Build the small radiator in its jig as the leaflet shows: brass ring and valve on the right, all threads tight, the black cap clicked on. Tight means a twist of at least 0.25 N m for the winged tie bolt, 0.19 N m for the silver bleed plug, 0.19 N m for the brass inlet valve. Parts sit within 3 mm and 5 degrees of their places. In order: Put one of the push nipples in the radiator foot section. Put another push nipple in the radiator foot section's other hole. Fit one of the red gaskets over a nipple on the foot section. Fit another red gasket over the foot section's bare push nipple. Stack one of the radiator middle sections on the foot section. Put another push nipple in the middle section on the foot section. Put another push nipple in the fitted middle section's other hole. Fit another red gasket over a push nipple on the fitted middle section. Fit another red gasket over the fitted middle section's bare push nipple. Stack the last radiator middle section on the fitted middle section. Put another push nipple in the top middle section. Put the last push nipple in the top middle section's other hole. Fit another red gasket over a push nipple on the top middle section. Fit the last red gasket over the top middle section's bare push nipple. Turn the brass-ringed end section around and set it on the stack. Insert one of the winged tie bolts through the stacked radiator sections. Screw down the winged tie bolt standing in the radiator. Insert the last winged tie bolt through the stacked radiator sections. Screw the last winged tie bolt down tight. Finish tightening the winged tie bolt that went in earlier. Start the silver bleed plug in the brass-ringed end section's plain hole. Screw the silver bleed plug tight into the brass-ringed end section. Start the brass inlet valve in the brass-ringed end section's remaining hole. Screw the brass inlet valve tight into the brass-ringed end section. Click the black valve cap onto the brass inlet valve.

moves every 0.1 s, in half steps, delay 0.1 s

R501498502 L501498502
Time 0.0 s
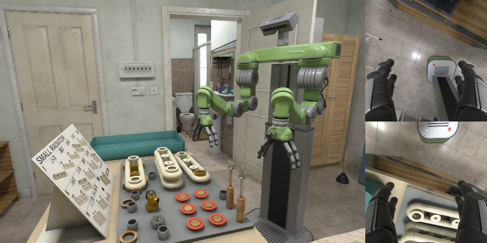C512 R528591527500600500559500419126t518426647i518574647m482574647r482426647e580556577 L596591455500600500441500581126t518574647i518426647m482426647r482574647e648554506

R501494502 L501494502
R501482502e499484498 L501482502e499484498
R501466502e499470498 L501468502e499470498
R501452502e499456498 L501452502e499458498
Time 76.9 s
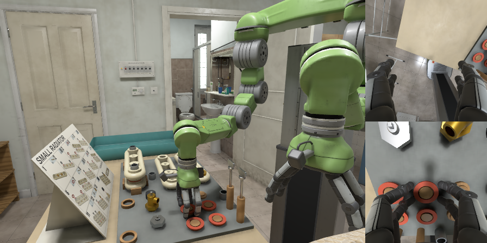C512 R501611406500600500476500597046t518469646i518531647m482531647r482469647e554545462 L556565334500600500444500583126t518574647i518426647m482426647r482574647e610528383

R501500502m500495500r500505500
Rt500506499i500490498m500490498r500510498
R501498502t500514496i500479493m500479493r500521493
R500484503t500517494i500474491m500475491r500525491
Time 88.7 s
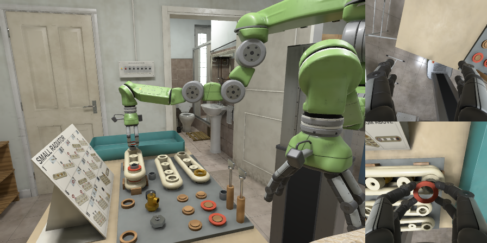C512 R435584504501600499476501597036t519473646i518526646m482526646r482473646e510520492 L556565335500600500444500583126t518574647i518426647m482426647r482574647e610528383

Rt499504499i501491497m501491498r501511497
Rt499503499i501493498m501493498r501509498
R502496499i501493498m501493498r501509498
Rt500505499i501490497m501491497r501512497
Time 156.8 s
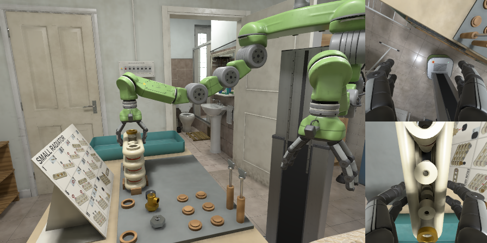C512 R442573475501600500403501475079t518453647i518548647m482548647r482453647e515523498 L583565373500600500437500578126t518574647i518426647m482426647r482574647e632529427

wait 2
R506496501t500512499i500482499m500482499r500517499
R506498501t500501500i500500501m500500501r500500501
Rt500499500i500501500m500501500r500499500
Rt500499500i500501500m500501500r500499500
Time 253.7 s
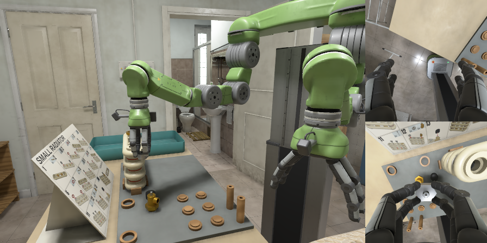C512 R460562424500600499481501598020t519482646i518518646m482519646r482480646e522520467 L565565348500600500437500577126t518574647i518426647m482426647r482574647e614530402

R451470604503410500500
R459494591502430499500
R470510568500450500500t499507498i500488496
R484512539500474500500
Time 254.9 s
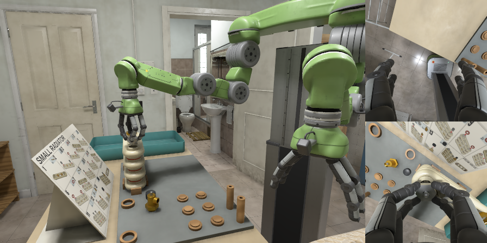C512 R449560447500600500425500566020t518482646i518518646m482519646r482480646e520512476 L565565348500600500437500577126t518574647i518426647m482426647r482574647e614530402

Rm500490497r500511497
Rt500507498i500490496m500488496r500513496
hold
hold
Rm500489496r500512496
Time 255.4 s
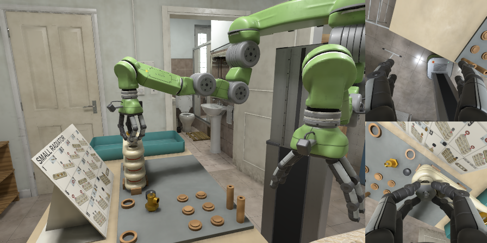C512 R449560446500600500425500566020t519482646i518518646m482519646r482480646e520512476 L565565348500600500437500577126t518574647i518426647m482426647r482574647e614530402

hold
R504498499
Rt500506498i500491497
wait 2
R503508500
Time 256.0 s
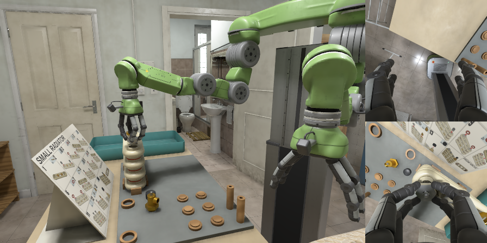C512 R449560446500600500425500566020t519482646i518518646m482519646r482480646e520512476 L565565348500600500437500577126t518574647i518426647m482426647r482574647e614530402

R503520500
R503522500500502497500
R501516502
R501508502500500500500
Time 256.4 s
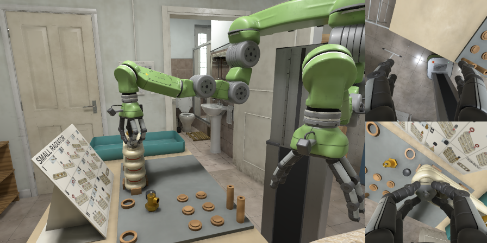C512 R449564446501600500425500567021t519482646i518518646m482519646r482481646e520514476 L565565348500600500437500577126t518574647i518426647m482426647r482574647e614530402

hold
hold
Rt499507497i500489496
R503502500500504500500
R503502500500524500500
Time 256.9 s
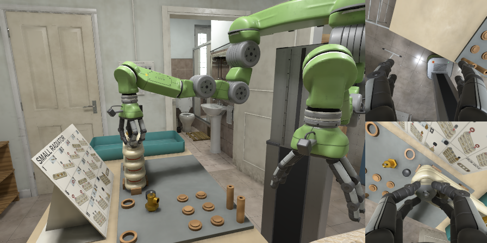C512 R449564446500600500425500566021t519482646i518518646m482519646r482481646e519514476 L565565348500600500437500577126t518574647i518426647m482426647r482574647e614530402

R504502502500550500500i500488496m500487496r500513496
R504504502500580500500t500509497i500486495m500485495r500514495
R503504500500604500500r500515495
R504502502500616500500i500485495
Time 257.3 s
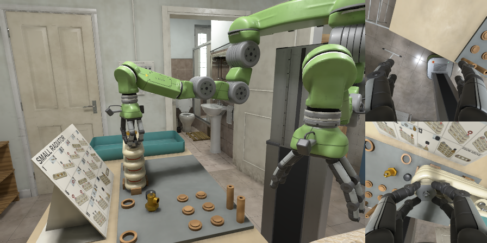C512 R449564446500600500459500591020t519482646i518518646m482519646r482481646e519518476 L565565348500600500437500577126t518574647i518426647m482426647r482574647e614530402

R503502500500618500500
R503504500500618500500
R503504500500616500500i500486495r500514495
R503504500500616500500
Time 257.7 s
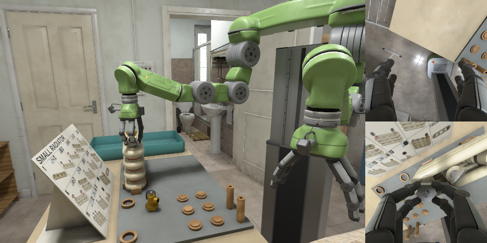C512 R449564446500600499540501592020t519482646i518518646m482519646r482481646e518522475 L565565349500600500437500577126t518574647i518426647m482426647r482574647e614530402

R503504500502616499500e494516495
R503504500502618499500t499507498i500487496m500487496r500513496e497508495
R503504500500618500500e498504497
R502504499500616500500r500512496e499504498
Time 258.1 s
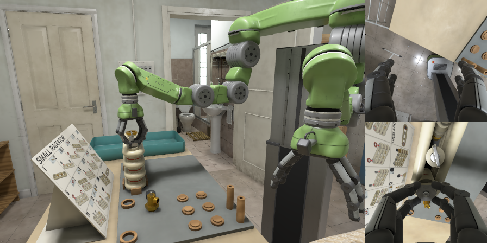C512 R449564446500600500595500532020t519482646i518518646m482519646r482481646e518524475 L565565348500600500437500577126t518574647i518426647m482426647r482574647e614530402

R502504499500616500500i500488495e498502497
R502504499500616500500i500488496m500487496e498502497
R502504499500616500500i500489496m500488496r500511497e499502498
R502504499500618500500e498502497
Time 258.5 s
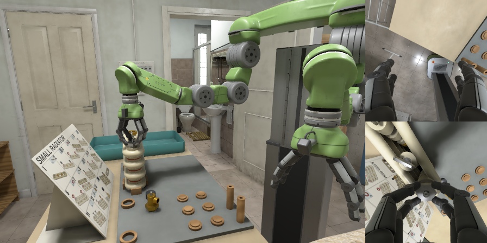C512 R449564446499600500592501461021t519482646i518518646m482519646r482481646e518524475 L565565349500600500437500577126t518574647i518426647m482426647r482574647e614530402

R502504499499618498500t500507498e498502497
R500504500499616498500e498502497
R500504500500616500500m500489496e499498498
R500504500500616500500t499506498r500511497e499500498
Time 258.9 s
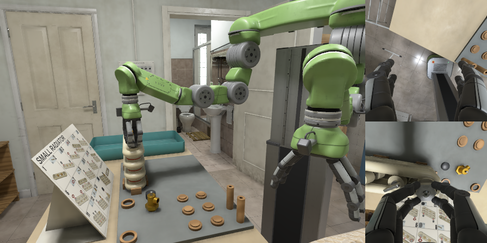C512 R449564446500600500533500405021t519482646i518518646m482519646r482481646e517525475 L565565349500600500437500577126t518574647i518426647m482426647r482574647e614530402

R501504502500618500500e499502498
R501504502500618500500e499502498
R501504502500616500500e499502498
R501504502500616500500e499504498
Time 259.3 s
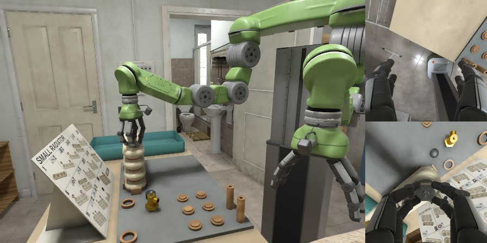C512 R449564446500600501452501412021t519481646i518518646m482519646r482481646e517524475 L565565348500600500437500577126t518574647i518426647m482426647r482574647e614530402

R501504502498618501500t500508497r500512496e497506500
R501504502498618501500e500504500
R502504503500616500500
R502504503500616500500i500489496m500488496r500513496
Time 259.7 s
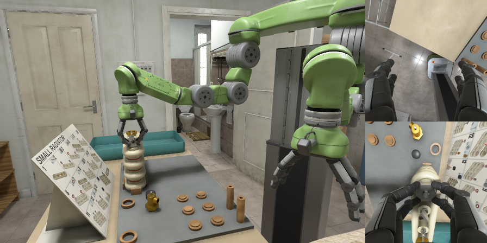C512 R449564446500600500403500477020t519482646i518518646m482519646r482481646e517525475 L565565348500600500437500577126t518574647i518426647m482426647r482574647e614530402

R501504502500614500500t499508497i500488496m500487496
R504504502500596500500i500487495m500486495
R504504502500570500500r500514495
R503504500500538500500
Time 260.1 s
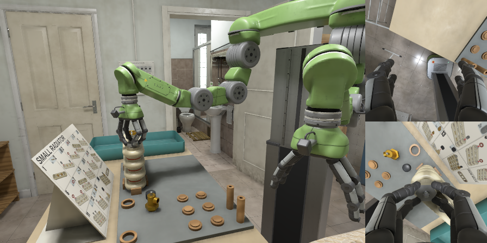C512 R449564446500600500414500551020t519482646i518518646m482519646r482481646e516528474 L565565348500600500437500577126t518574647i518426647m482426647r482574647e614530402

R504504502500514500500
Rt500509497m500485495
Ri500486495
Rt500507498i500489497m500488497r500511497
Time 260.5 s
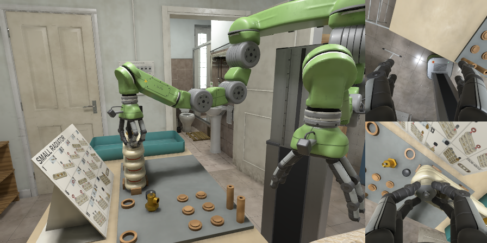C512 R449565446500600500424500565020t519482646i518518645m482519646r482481646e516529474 L565565348500600500437500577126t518574647i518426647m482426647r482574647e614530402

Rt500502499i500496499m500496499r500504499
R504502502t500499500i500501500m500501500r500499500
Rt500498500i500501500m500501500r500499500
R501502502500496500500t500498500i500502500m500502500r500498500
R501500502500476500500t500498500i500502500m500502500r500498500
R504496502500450500500t499494500i500506500m500506500r500494500
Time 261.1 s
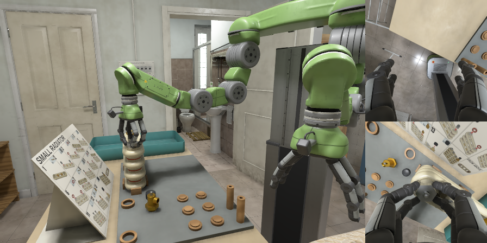C512 R449565446500600500420500560026t519479646i518521646m482522646r482478646e516529474 L565565348500600500437500577126t518574647i518426647m482426647r482574647e614530402

R504496502500420500500t499493500i500506500m500506500r500493500
R503496500500398500500i500505500
R503498500500386500500r500497500
R503498500500384500500i500502500m500501500
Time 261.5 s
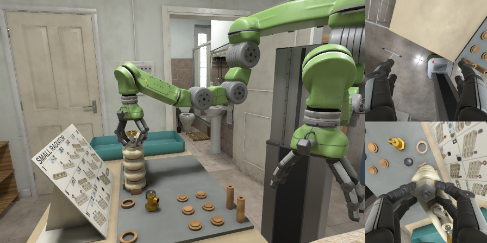C512 R449564446500600500400500497039t518472646i518527646m482527646r482471646e517526475 L565565348500600500437500577126t518574647i518426647m482426647r482574647e614530402

R503498500500384500500t500499501
R503498500500384500500
R501498502500384500500
R501498502500384500500
